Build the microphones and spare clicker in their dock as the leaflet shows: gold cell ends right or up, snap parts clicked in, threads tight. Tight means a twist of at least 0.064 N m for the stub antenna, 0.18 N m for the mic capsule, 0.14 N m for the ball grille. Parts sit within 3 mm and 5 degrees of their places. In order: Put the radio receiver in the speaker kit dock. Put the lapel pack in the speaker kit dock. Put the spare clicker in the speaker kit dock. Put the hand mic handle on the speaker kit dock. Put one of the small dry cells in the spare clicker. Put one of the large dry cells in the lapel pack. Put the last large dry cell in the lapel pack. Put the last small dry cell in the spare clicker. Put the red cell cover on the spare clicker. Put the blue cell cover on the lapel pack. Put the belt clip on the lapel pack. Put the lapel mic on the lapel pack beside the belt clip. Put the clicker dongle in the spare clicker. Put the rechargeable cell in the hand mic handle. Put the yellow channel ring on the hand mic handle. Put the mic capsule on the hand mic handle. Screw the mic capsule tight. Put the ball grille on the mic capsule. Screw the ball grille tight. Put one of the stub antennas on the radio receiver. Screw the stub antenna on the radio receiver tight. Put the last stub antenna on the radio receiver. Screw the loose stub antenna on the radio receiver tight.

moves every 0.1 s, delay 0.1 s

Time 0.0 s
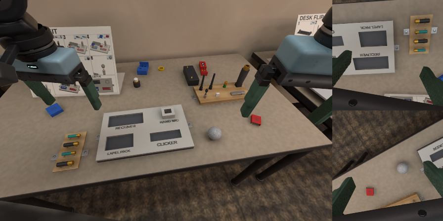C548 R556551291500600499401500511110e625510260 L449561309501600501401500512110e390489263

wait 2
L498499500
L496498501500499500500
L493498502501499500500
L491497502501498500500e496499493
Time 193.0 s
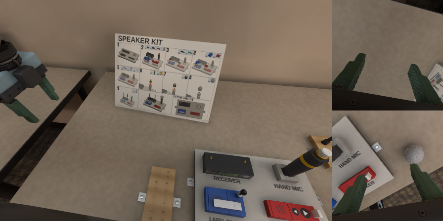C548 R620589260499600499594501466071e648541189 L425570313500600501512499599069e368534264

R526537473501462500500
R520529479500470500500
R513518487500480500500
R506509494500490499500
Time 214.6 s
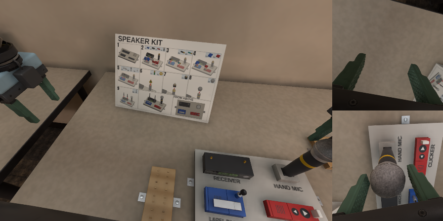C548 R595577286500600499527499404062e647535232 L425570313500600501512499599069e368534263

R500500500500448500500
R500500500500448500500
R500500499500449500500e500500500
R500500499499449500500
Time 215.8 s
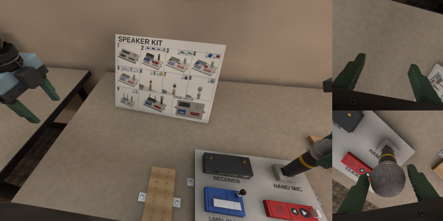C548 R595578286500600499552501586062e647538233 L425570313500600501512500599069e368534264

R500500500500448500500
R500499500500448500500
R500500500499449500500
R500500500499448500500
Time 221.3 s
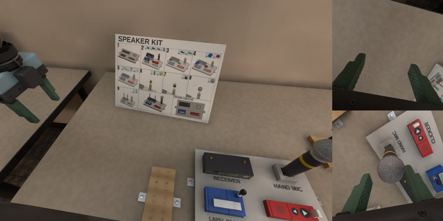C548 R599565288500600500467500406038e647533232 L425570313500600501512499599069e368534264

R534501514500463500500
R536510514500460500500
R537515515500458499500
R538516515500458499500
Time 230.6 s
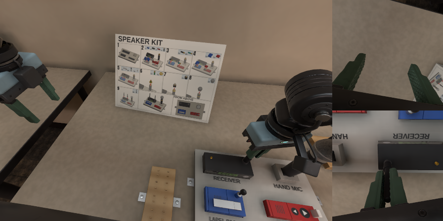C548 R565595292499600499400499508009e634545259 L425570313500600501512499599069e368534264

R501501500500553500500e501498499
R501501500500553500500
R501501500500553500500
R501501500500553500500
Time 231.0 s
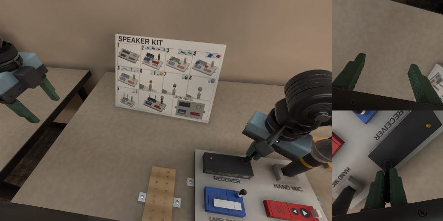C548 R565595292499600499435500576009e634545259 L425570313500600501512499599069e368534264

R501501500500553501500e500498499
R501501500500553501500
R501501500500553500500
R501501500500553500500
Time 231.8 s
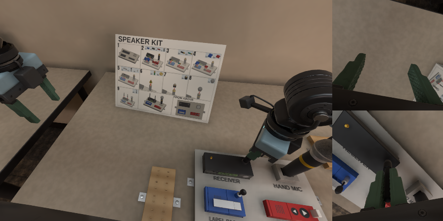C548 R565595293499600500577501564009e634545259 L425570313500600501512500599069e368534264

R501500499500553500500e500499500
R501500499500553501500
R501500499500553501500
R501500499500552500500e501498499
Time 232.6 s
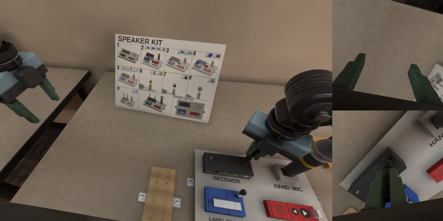C548 R565595292500600500563500423009e634545259 L425570313500600501512499599069e368534264

R500500499500552500500
R500500499500549500500
R500500500500531500500
hold
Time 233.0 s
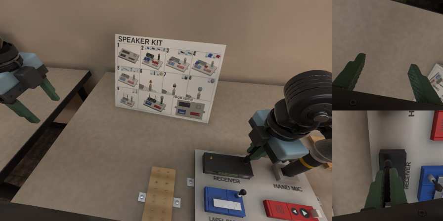C548 R565595292500600500496500400009e634545259 L425570313500600500512500599069e368534264

hold
hold
R500500500500477500512
R500500500500454500500e500498500
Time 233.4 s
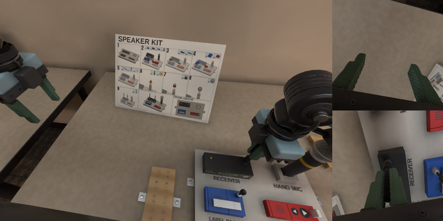C548 R565595293500600499496499400009e634545259 L425570313500600501512500599069e368534264

R500500500500445500500
R500500500500444500500
R500500500500444500500e501499499
R500500500500445500500
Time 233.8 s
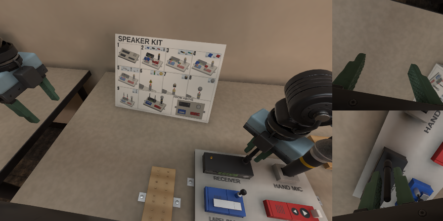C548 R565595292500600499570500429021e634544259 L425570313500600501512499599069e368534264

R500500500500444500500
R500500500500444500500
R500500500501445500500e499498500
R500500500501444500500
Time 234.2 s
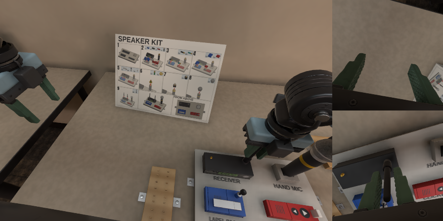C548 R565595292499600499600501505021e634545259 L425570313500600501512499599069e368534264

R500500500500445500500
R500500500500445500500
R500500500500444500500e500498500
R500500500500444499500
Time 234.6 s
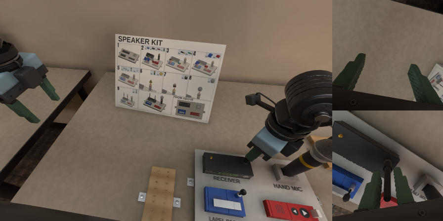C548 R565595292499600500564501577021e634545259 L425570313500600501512500599069e368534264

R500500500500445499500
R500500500500445500500
R500500500500444500500e500499500
R500500500500444500500
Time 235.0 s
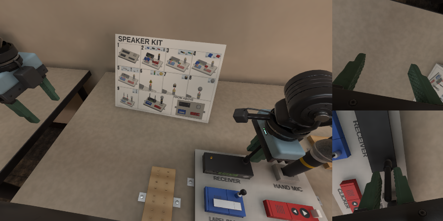C548 R565595292499600499486500599021e634545259 L425570313500600501512499599069e368534264

R499500500500444500500
R500500500500445500500
R500500501500445500500e500498500
R500500500500445499500
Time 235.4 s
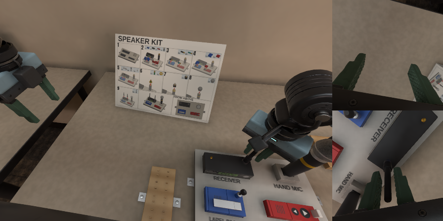C548 R565595292499600499417500556021e634545259 L425570313500600501512499599069e368534264

R500500500500444499500
R500500500500452500479
R500500501500491500500
R500500500500532500500e499497501
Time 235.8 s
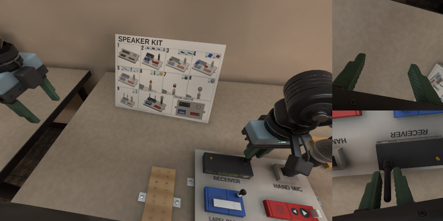C548 R565595293499600499401499489010e634545259 L425570313500600500512500599069e368534264

R500500500500552500500
R500500500500556500500
R500500500500555501500
R500500500500556501500e502498498
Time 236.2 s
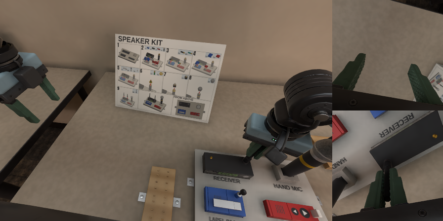C548 R565595293500600499420500560009e634545259 L425570313500600501512499599069e368534264

R500500500500556500500
R500500500500555501500
R500500500500556501500
R499500500500556500500e501498500
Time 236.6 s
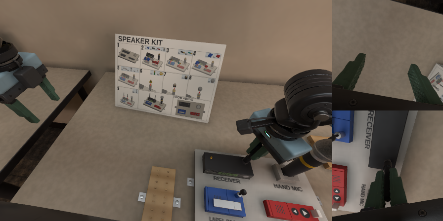C548 R565595292499600499491501600009e634545259 L425570313500600501512499599069e368534264

R499500500500555500500
R500500501501556501500
R500500501501555501500e500499499
R500500501500555500500
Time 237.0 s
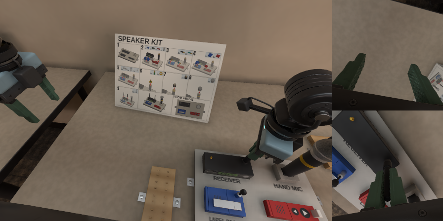C548 R565595292499600499567501574009e634544259 L425570313500600501512499599069e368534264

R500500501500556500500
R500500501501556500500
R500500501501555500500e500499500
R500500501501555501500
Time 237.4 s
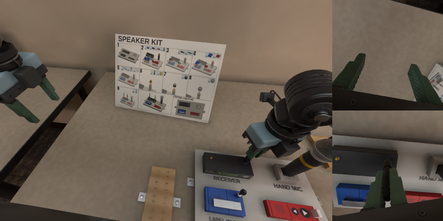C548 R565595292500600499600500500009e634545259 L425570313500600501512499599069e368534264

R500500501501556501500e499498500
R500500501500556500500
R500500501500555500500
R500500501501555500500e500499500
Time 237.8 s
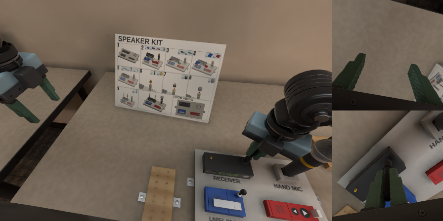C548 R564595292500600499567500426009e634545259 L425570313500600501512499599069e368534264

R500500501501556500500
R501500501500552500500
R501500501500533500500
hold
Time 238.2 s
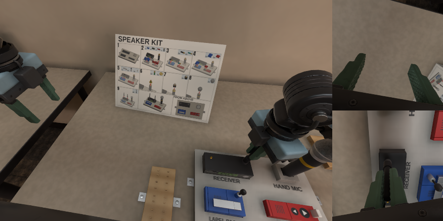C548 R565595293500600499497499400009e634545260 L425570313500600501512499599069e368534264

hold
R500500500501500500500
hold
hold
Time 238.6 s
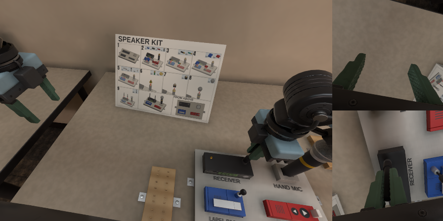C548 R564595293500600500492500400009e634545259 L425570313500600501512499599069e368534264

R501500500500476500512e501497499
R501500501500453500500
R500500500500445500500
R500501500500445500500
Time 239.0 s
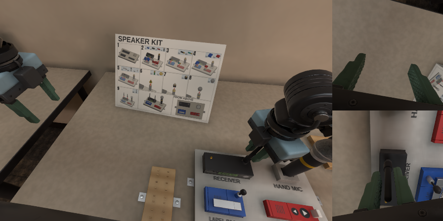C548 R565595293500600499536500407021e634545259 L425570313500600501512499599069e368534264

R500500500501445500500e499498500
R500500500501444500500
R500500500500444500500
R500500500500444499500
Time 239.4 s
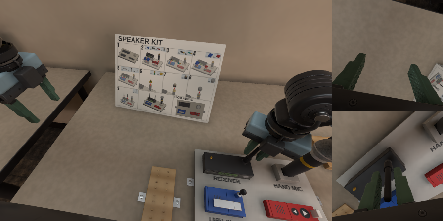C548 R565595293499600500593501464021e634545259 L425570313500600501512499599069e368534264

R500500500500445500500e500498500
R499500500500445500500
R500500500500445500500
R500500499500444500500
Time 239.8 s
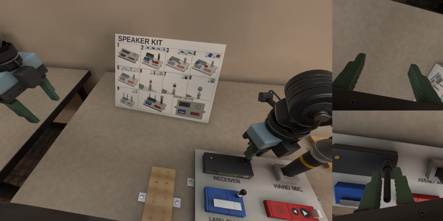C548 R564595293499600500590501545021e634545259 L425570313500600501512499599069e368534264

R500500500500444500500e500498500
R500500500500444500500
R500500500500445500500
R500500500500445500500
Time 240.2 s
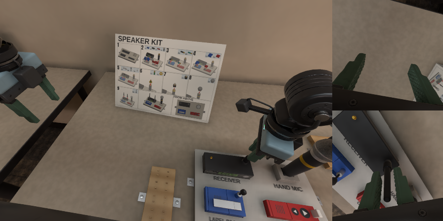C548 R565595293499600499527501596021e634545259 L425570313500600501512499599069e368534264

R500500500501444500500e499498500
R500500500501444500500
R500500500500444499500
R500500500500444499500
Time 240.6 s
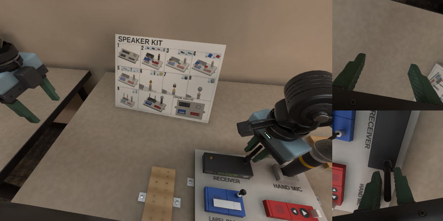C548 R565595293499600500446500584021e634545259 L425570313500600501512500599069e368534264

R500500500500445500500
R501500500500444500500e501498499
R500500500500444500500
R500500500500452499479
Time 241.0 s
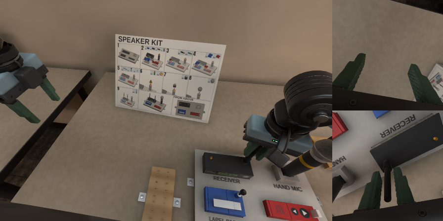C548 R565595293499600500401499517021e634545259 L425570313500600501512500599069e368534264

R500500500500491500500
R500500500500532500500e500499500
R500500500500552500500
R500500500500555500500
